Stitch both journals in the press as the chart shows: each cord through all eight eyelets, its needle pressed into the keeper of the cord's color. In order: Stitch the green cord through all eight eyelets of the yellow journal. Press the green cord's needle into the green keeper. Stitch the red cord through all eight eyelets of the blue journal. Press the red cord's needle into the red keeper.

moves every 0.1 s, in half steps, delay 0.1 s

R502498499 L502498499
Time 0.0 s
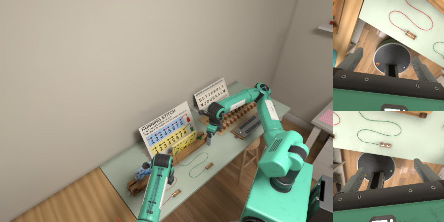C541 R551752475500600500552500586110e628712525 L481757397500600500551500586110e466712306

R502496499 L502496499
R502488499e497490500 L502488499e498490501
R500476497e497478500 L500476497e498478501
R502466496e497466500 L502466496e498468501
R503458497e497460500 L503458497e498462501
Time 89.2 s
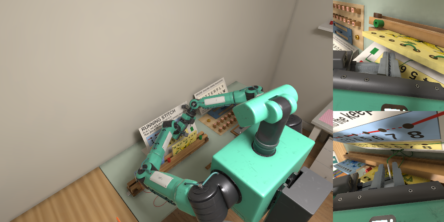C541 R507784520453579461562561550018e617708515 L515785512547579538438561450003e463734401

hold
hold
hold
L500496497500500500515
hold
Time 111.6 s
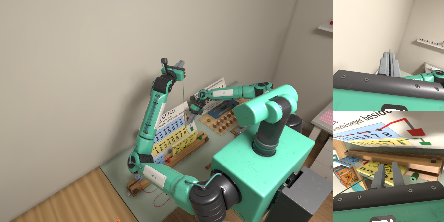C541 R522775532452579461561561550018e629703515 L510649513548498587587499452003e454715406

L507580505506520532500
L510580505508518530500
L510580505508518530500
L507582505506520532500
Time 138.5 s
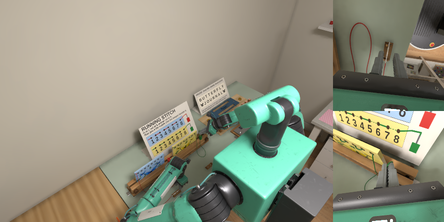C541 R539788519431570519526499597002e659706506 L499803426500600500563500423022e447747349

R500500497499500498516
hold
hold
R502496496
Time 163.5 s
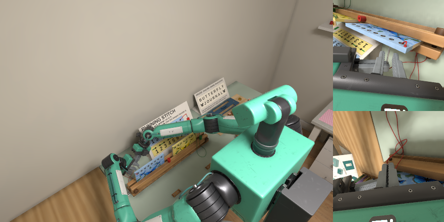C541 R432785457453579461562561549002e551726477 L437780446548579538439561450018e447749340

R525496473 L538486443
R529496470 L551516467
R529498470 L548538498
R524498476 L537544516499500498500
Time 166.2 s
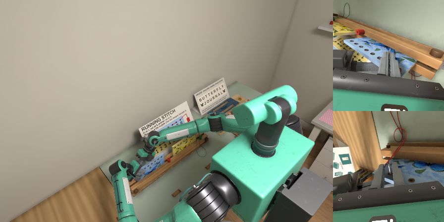C541 R440785447452579461561562550018e558728482 L448785440548579538439562450002e452752331

R514482507 L518498482
R519470513 L531494465
R527458519 L542490451499498498500
R531458518 L542470448499494490500
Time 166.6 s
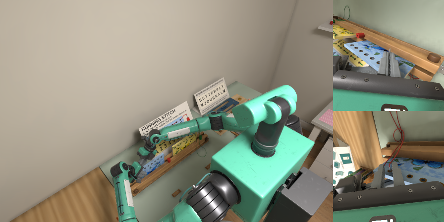C541 R442781449452579461561562550018e560727485 L452785436548579538439561450002e453753326

R528466511 L533436456497488479500
R524474503 L517412464495484470500
R524482498 L504402470494484468500
R525488492 L492398475494484468500
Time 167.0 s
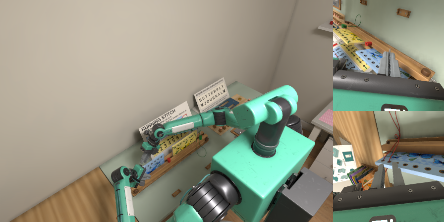C541 R447774452452579461561562550018e565724491 L458773426555573541453568443002e453750315

R525492492 L474398482496484471500
R522494489 L464398486496486471500
R521498487 L460400490495486473500
R522502486 L458400491496486474500
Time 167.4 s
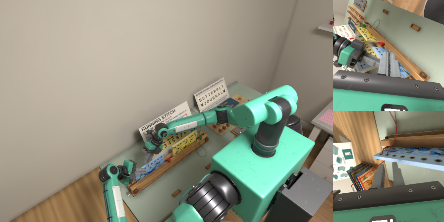C541 R452772450452579461561562550018e569724494 L453751421565561546476573436002e449745313

R523500483 L457398490496486474500
R521500485 L458398488496486474500
R522500486 L460400490496486474500
R524500485 L460400490496486474500
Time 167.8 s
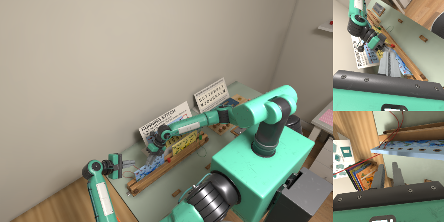C541 R456773446452579461561561550018e571725495 L442729419570550551498573432002e443739315

R522500486 L462398493496486474500
R523500483 L465396493496484474500
R523500483 L471394494496484474500e476466512
R524500485 L475392495498484473500e476464512
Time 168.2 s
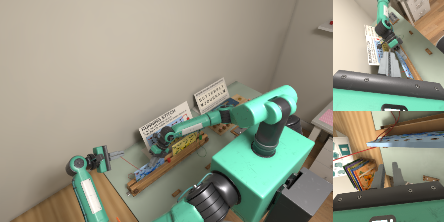C541 R460773443452579461561562550018e574726496 L433707418572537558520569430002e438732318

R524500485 L479392497498484473500e478466514
R519500486 L486390499496484471500e477468517
R512500490 L490388501496484471500e479466515
R509500495 L496386501496484471500e481464514
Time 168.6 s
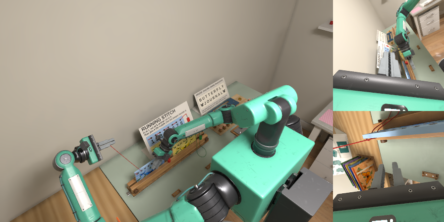C541 R464774440452579461561562550018e577727497 L427683417571524566542560432002e433724320

R506500498 L503388503496486471500e482464516
R505500496 L510390505496486474500e482464516
R503500497 L515390508496484474500e482462513
R503500497 L522392510496484474500e484460512
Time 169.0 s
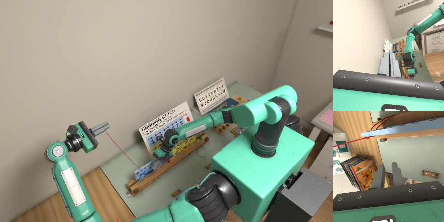C541 R465774439452579461561561550018e577727497 L427659418567512573561546436002e429716322

L526392509496484474500e486464515
R502500499 L530394511498486476500e486460515
R502502499 L533394514499486474500e486456512
L535394512498484473500
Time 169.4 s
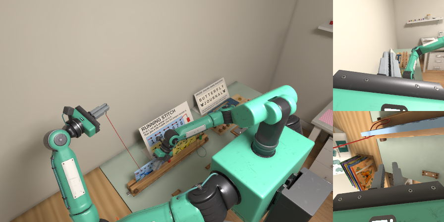C541 R465775439452579461561561550018e577727497 L431636420560503580576531442002e425706325

R503500497 L533396511496484474500
L533396511498486476500
R502500499 L532398512498486476500
L528416511497488481500
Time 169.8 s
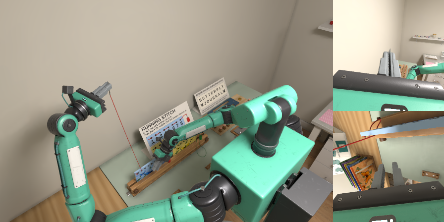C541 R465775438452579461561561550018e577728497 L438613423550494587586513451002e422694328

L521442506498492486500e497462508
Re496506495 L513466502
L507486499500498497500
hold
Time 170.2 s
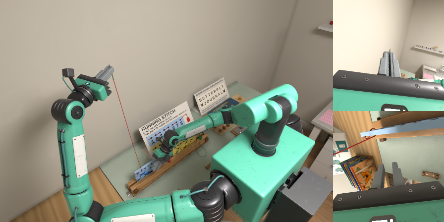C541 R465775438452579461561561550018e577728496 L442599425543491590590503457002e421685331

hold
hold
hold
hold
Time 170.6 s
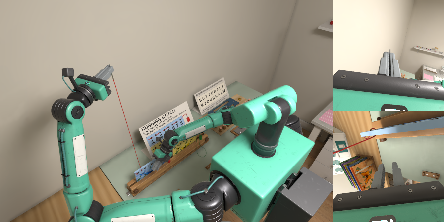C541 R464775438452579461561561550018e577728496 L441599425543491590590502457002e421685331

L506498498
hold
hold
hold
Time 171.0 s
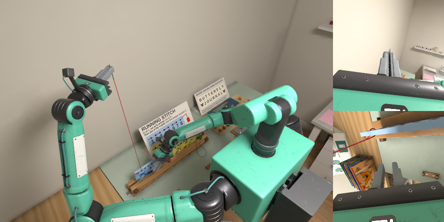C541 R464775438452579461561561550018e577728496 L442599425543491590590502457002e421685331

hold
hold
hold
hold
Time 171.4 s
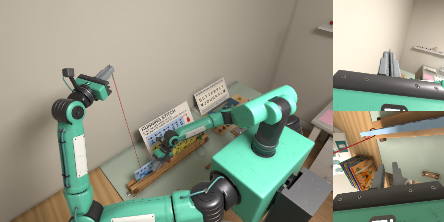C541 R464775438452579461561561550018e577728496 L442599425543491590590502457002e421685331

hold
hold
L507516502496500498500
L510536502490498495500e503510476
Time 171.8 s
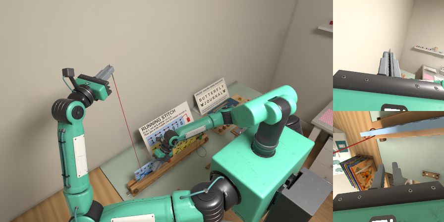C541 R464775438452579461561561550018e577728496 L442600425543491590590502457002e421685331

L511566504482496492500e508516454
L514592504475496490500e511520443
L515606505472494489500
L514610507471494488500
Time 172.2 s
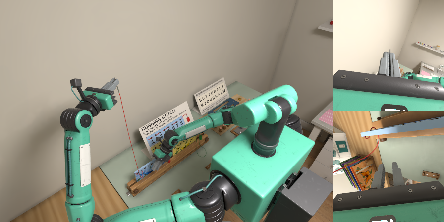C541 R464775438452579461561562550018e577728496 L444616426540501592591489461002e423688321

L515612508470494486500
L517612507470494486500
L515610505471494488500e516504452
L514610504471494488500e516498457
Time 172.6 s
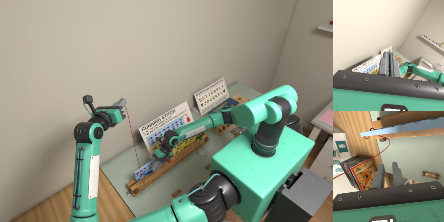C541 R464775438452579461561561550018e577728496 L446642428536518592591472469002e426692308

L514608504471494488500e514500467
L514612504470494486500e512500474
L512610505470496486500e507506483
L511608504471494488500e505506493
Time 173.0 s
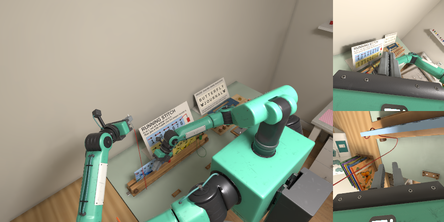C541 R465775438452579461561561550018e577728496 L448667428535534587588457481003e430691299

L510610505471494488500e503508495
L511610504471494485500
L508610503471494485500
L505610503471494488500
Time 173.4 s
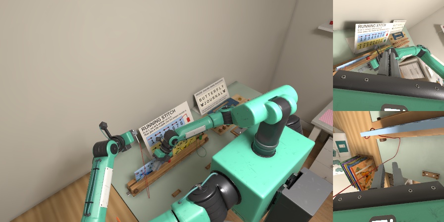C541 R465775438452579461561561550018e577728496 L450692429536549580584445496003e431693297

L504608505471494488500
L504610505471494488500
L503610503471494488500
L503608503471494488500
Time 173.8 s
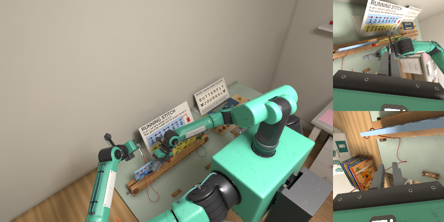C541 R464775438452579461561561550018e577728496 L450716430538561569578438512003e430698300

L501608504471494488500
L500608506471494488500e494536536
L498608504471494488500e494532536
L495606504472494489500
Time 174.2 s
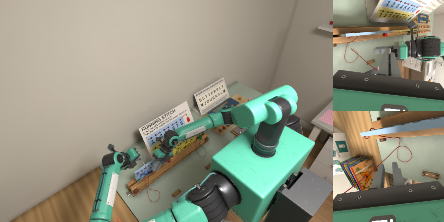C541 R464775438452579461561561550018e577728496 L450741431542571556571436529003e430706306

L498606504472494489500
R502498499 L500606506474494488500
R500502497 L505600512478494490500
R500504497 L514592517481496493500
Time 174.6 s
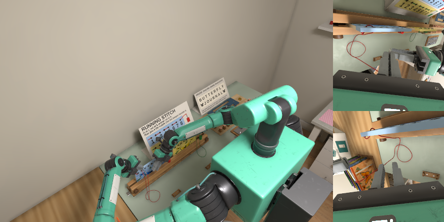C541 R464775438452579461561561550018e576728496 L449765433547577543563437545003e430714315

R498508494 L524582527489498496500
R496512493 L530568535497498500500
R496510493 L528550529498498501500
R499506496 L520532520
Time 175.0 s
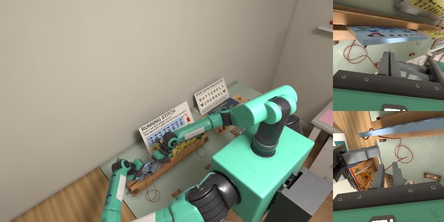C541 R463778437452579461561561550018e575729495 L454782439548579538561439550003e432724325

L511514509
hold
hold
hold
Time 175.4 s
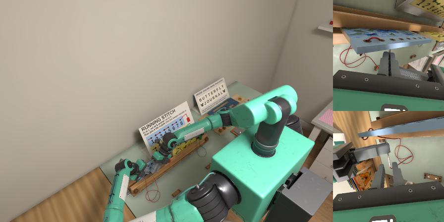C541 R463779437452579461561561550018e575730494 L455785441548579538561439551003e433727328

hold
hold
L500496500
hold
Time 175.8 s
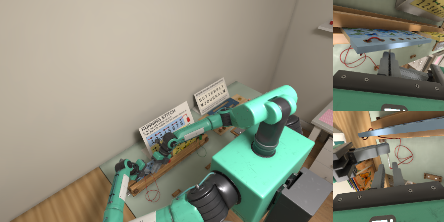C541 R463779437452579461561561550018e575730494 L455785441548579538561439551003e433727328

L501498502
hold
hold
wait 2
R498508494
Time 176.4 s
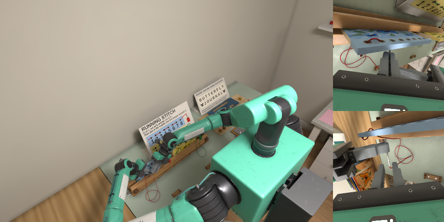C541 R463779437452579461561561550018e575730494 L455785441548579538561439551003e433727328

R491518489
R487524488 L502498499
R488522489502500499500
R493516492
